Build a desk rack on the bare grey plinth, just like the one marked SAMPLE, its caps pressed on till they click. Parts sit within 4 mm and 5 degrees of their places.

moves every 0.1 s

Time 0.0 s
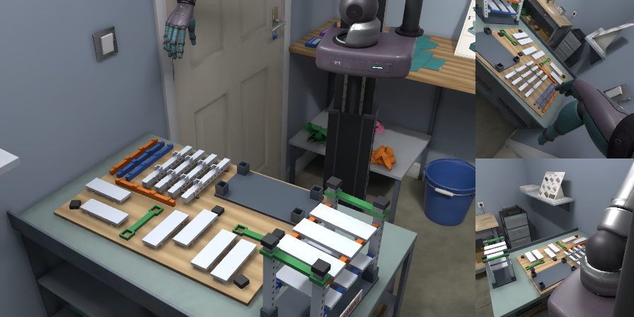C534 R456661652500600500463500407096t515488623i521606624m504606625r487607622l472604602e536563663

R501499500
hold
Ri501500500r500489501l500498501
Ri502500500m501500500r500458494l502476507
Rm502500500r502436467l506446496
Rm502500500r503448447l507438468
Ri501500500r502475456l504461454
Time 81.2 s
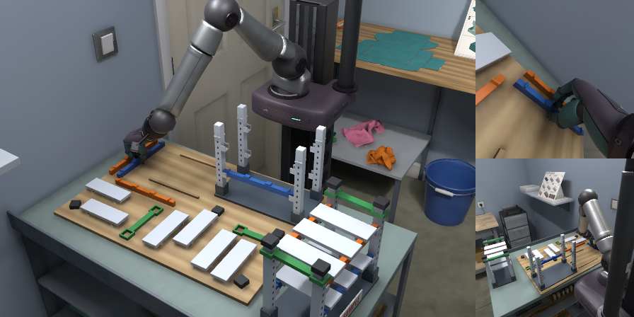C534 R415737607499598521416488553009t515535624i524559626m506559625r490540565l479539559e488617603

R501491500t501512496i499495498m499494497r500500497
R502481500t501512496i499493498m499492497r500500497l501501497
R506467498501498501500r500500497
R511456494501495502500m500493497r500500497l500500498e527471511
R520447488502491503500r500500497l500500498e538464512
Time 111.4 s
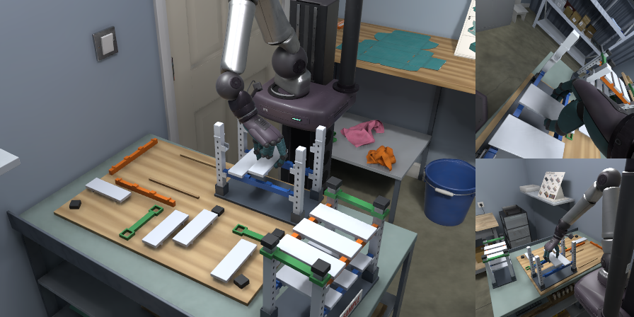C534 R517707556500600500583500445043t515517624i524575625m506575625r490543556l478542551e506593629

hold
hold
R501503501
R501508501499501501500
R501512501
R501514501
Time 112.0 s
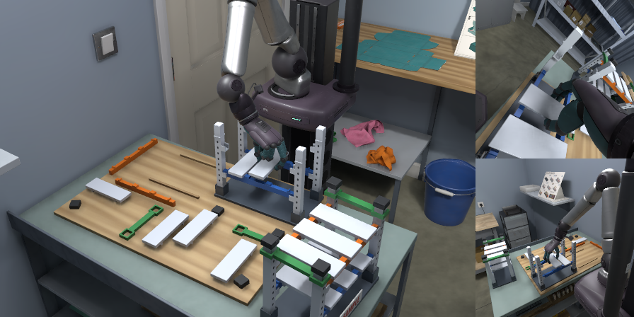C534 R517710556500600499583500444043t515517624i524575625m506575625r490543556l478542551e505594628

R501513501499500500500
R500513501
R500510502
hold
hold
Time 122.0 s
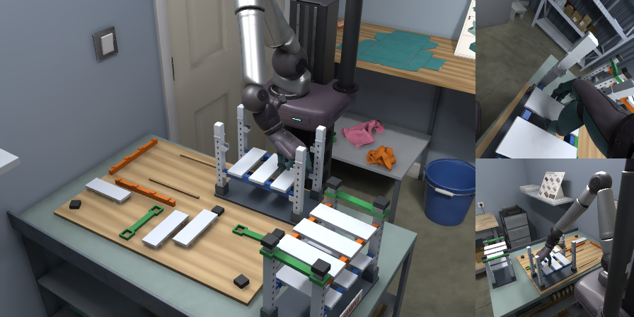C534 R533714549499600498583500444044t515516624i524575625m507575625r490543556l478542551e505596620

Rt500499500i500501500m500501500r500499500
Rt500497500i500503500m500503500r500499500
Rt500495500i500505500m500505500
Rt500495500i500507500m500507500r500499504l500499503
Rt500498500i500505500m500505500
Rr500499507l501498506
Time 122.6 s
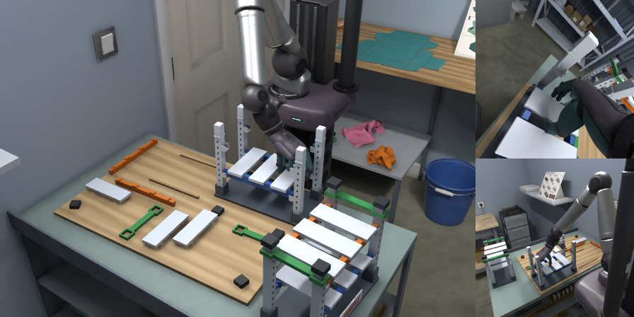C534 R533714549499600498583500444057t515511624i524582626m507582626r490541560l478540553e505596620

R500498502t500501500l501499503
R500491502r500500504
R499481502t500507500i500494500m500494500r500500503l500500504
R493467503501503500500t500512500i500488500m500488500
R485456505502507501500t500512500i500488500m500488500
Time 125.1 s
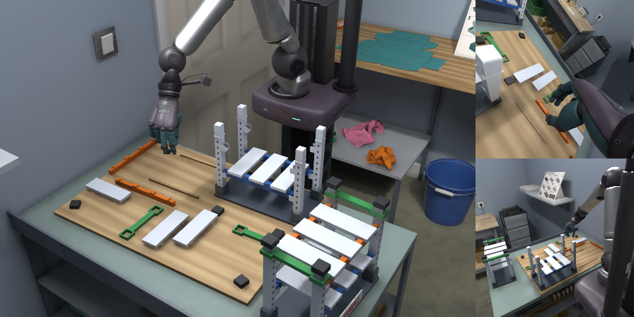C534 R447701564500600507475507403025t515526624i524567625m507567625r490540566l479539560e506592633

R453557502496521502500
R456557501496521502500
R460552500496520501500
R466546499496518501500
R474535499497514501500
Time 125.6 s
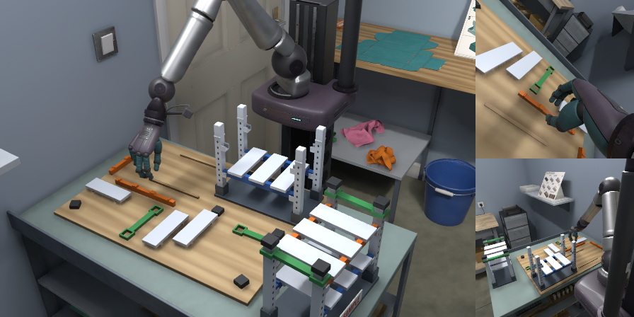C534 R432719563500600502453502412025t515526624i524567625m507567625r490540566l479539560e488604629

R482525500497510501500
R489514500
R495507500
hold
R500501501500501500500
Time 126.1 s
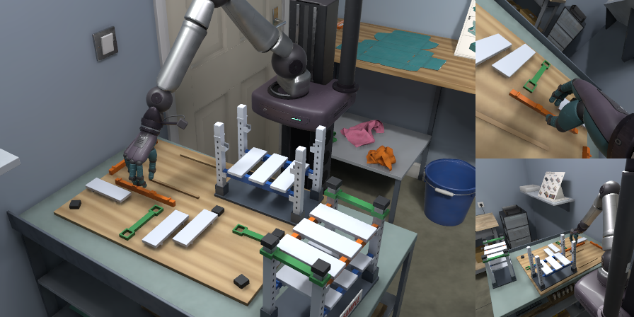C534 R427726563500600500445500416025t515526624i524567625m507567625r490540566l479539560e482609629

hold
hold
R501499500
hold
R501500500
R501507501
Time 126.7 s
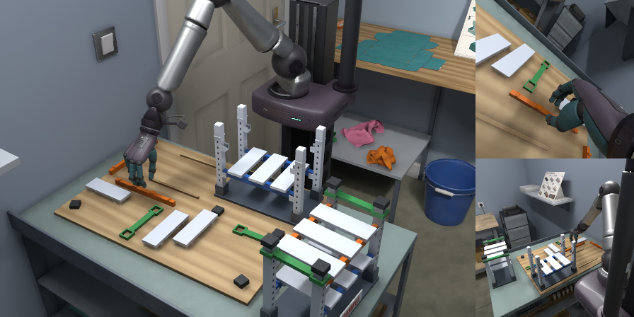C534 R427726563500600500445500417025t515526624i524567625m507567625r490540566l479539560e482609629

R501515501
R501522501
R501525500
R501524500
R501521500
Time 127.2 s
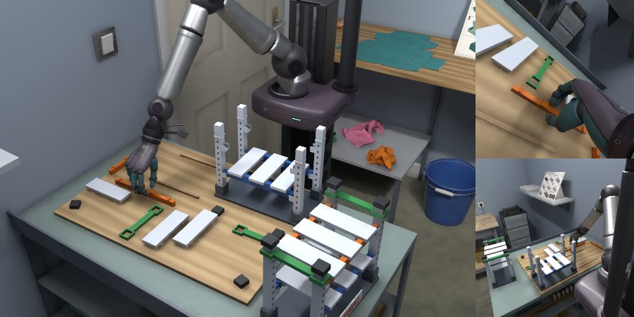C534 R427735563500600500445500417025t515526624i524567625m507567625r490540566l479539560e477614630

R501514501
hold
hold
Rt500506500i500495500m500495500
hold
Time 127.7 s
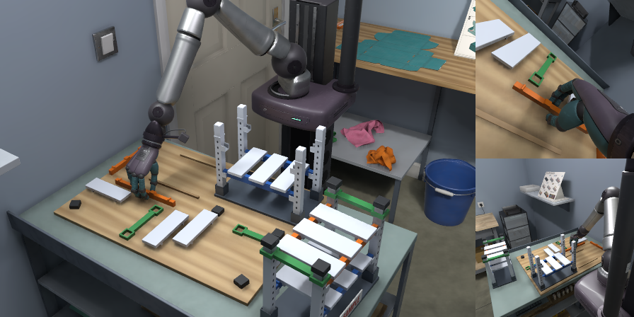C534 R427737563500600500445500417020t515529625i524564626m507564626r490540566l479539560e474617631

Ri500495500m500494500
Rt500505500i500495500m500494500
Rt500505500i500495500m500494500
Ri500494500m500497500
Rt500500499i500494500m500500499
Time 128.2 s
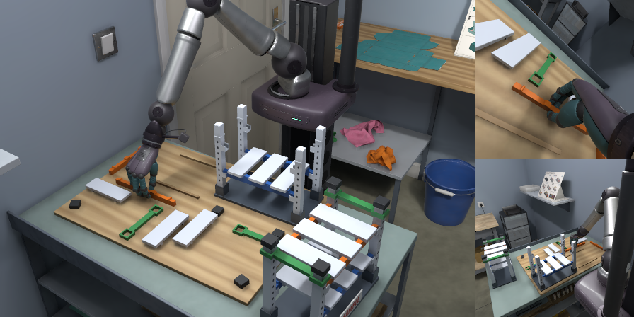C534 R427737563500600500445500417009t515534625i524558626m507558626r490540566l479539560e474617631

Rt500505498i499498499m499497498
Rt501511497i499497498m499495498r500500498l500500498
Rt502516495i498495497m499493497r500500497
R501498500l500500497
R501491500t501513496m500493497r500500497
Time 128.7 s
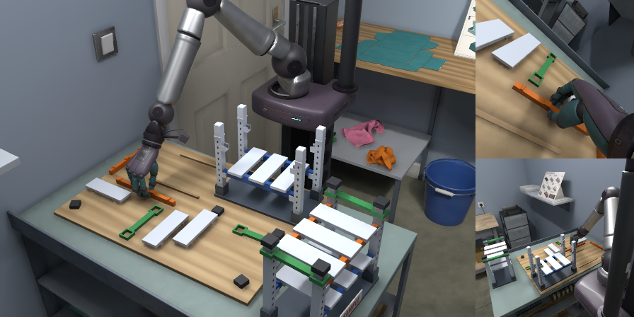C534 R427737563500600500445500417007t515535624i523558625m506557625r490540563l479539557e474617631

R502482500r500500497l501500498
R506468498i499493498l501501498
R514458494501500499500r500500497l501501498e540468479
R526452488502500497500e553462469
R538450482503500496500r500501497l500500498
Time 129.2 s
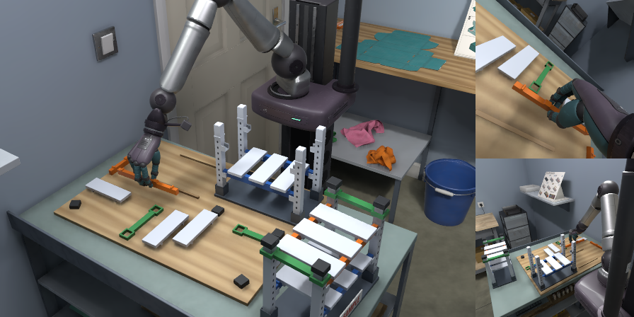C534 R432725561502600501445502417007t515535624i524557626m506557625r490540560l479540554e484608627

R547451478503501495500
R553454477504501495500i499494498r500501497l500500498
R555456477504502496500
R557458477
R559460477503501499500r499501499l500501499
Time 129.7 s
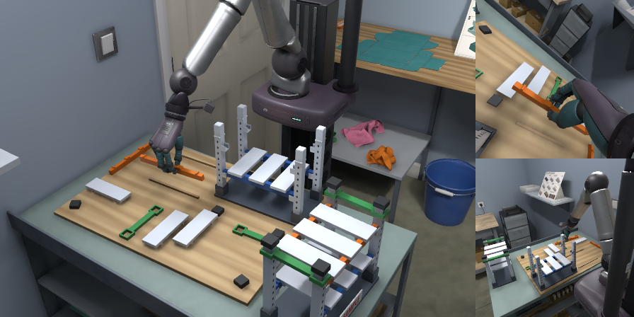C534 R452708552507600506444509418007t515535624i524557626m506557625r490541557l479540552e509596617

R560462477503501500500
R562465478502500502500
R564467478501500503500
R566471479499499504500
R568474480498499504500
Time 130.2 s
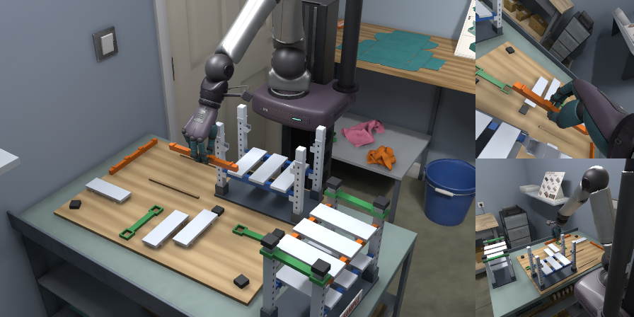C534 R476695544503600507444508418007t515535624i524557626m506557625r490542556l478541551e531590619

R569479481497498504500
R569483482495498504500
R564489485495498503500
R557493488494498503500
R544496491495498502500
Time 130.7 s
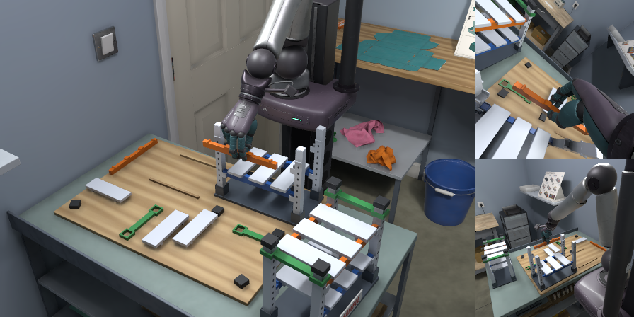C534 R500690537498600502445500416007t515535624i524557626m506557625r490542556l478541551e545587626

R531498494496499501500
R518498497
R510499500
hold
hold
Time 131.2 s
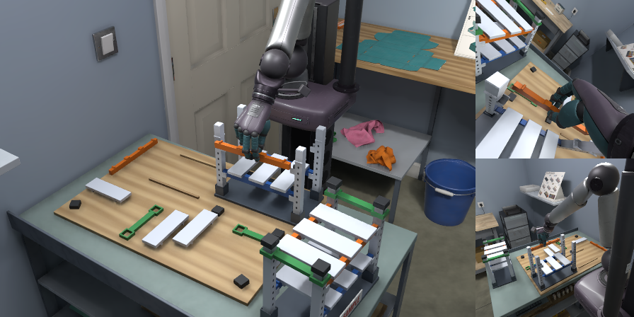C534 R507690536498600499446498416007t515535624i524557626m506557625r490542556l478541551e548587628

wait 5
R499500501
hold
hold
R499499502
hold
hold
R502498505499497501500
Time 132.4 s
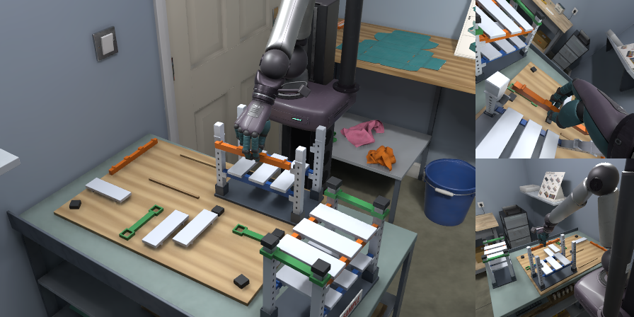C534 R507690536498600499446498416007t515535624i524557626m506557625r490542556l478541551e548587628

R504498509499495502500
R508498511499494502500
R510499512500495501500
R510500511500498500500
R509500509500502500500
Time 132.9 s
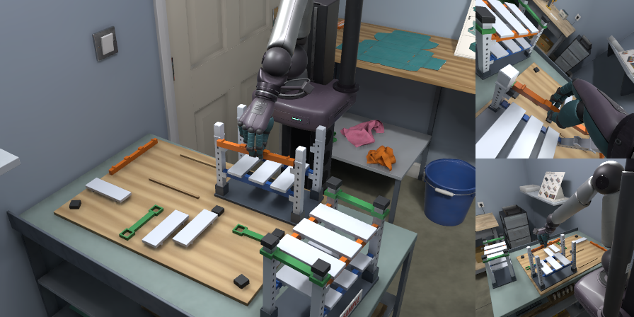C534 R509690539496600498451496413007t515535624i524557626m506557625r490542556l478541551e547586632

R506500508500505500500
R504500507500506500500e511501503
R502500506500505500500
R500500505500504500500
Rm499492496r500501499
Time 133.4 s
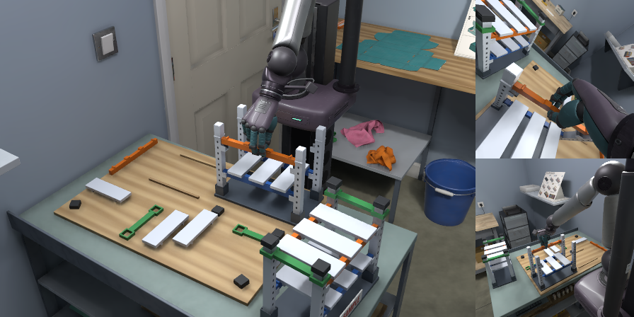C534 R511690541496600498446496416007t515535624i524557626m506557625r490542556l478541551e550586634

R499500503
hold
hold
hold
R500500501500499499500
hold
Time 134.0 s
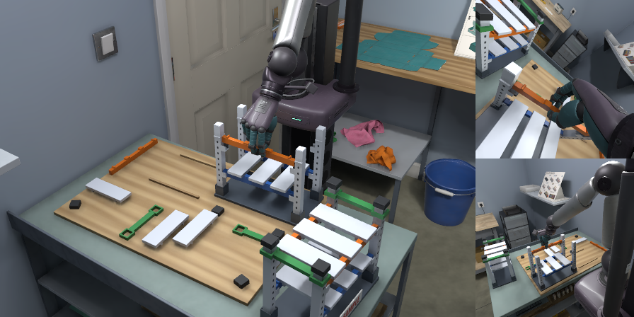C534 R511690541496600499445497417007t515535624i524557626m506557625r490543556l478541551e551586633

R499501502500499498500
R499502502500499499500
R499505502
R499507501
R500507501
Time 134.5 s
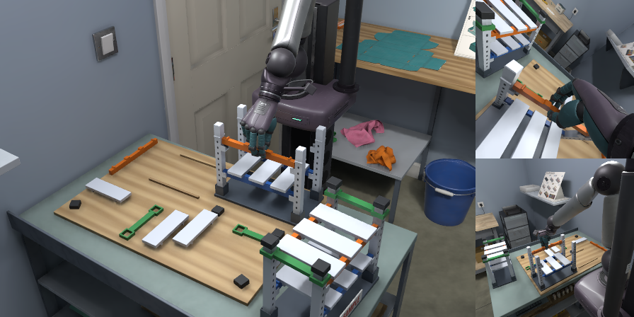C534 R511692541497600499446497416007t515535624i524557626m506557625r490543556l478541551e550587633

R500506501
R500504502
hold
hold
Rt500512497
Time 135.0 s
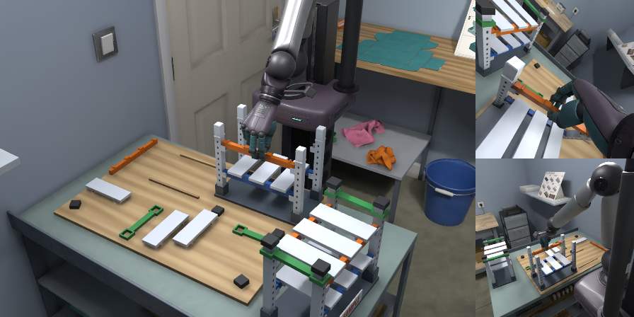C534 R511693541497600499446497416007t515535624i524557626m506557625r490543556l478541551e551587631

hold
hold
R499502501
R499505501t500510497i499496498m500495498
Rt500503499i500499499m500498499
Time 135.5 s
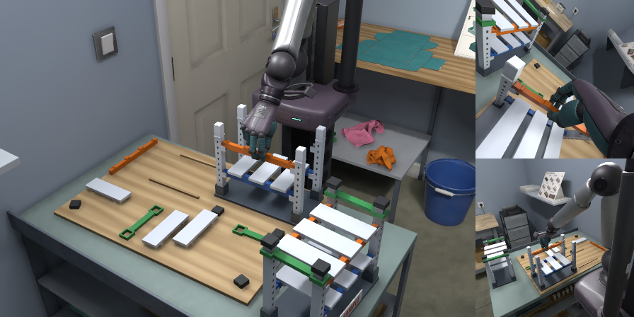C534 R511694541497600499446497416008t515534625i524557625m506557625r490543556l478541551e551587630

Rt500499500i500501500m500501500
Rt500497500i500503500m500503500
Rt500495500i500505500m500505500
Rt500493499i500508500m500508500r500500503l500499502
R500500501t500495499i500506500m500506500r500499503l500498505
